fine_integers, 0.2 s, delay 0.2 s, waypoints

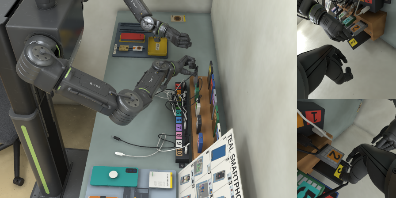R 582 170 132, 96 4 -29, -6 100 -5, 9, tips 14 24 90, 15 55 92, 6 36 62, -8 34 54, -18 33 49. L 548 294 191, 96 23 -14, -23 97 0, 6, tips 14 -26 90, 15 -53 92, 5 -37 62, -9 -34 55, -18 -32 50. Base. Camera 492 -991 1109, -7 70 -71, 99 11 0
58208,16987,13200,-843,18599,-37,883,1443,2416,9049,1469,5472,9154,550,3646,6201,-806,3404,5428,-1815,3294,4912,54826,29437,19127,-1977,16988,1701,573,1424,-2642,9049,1505,-5287,9215,501,-3663,6213,-870,-3411,5543,-1829,-3245,4993,0,0,0

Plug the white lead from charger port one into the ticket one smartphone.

55183,16784,14646,-852,18731,-58,919,1447,2417,9051,1441,5499,9174,547,3735,6143,-810,3360,5522,-1744,3328,4934,54806,29479,19087,-1975,17051,1726,594,1426,-2511,9073,1499,-5326,9144,470,-3671,6205,-880,-3448,5472,-1774,-3259,4929,17,55,3
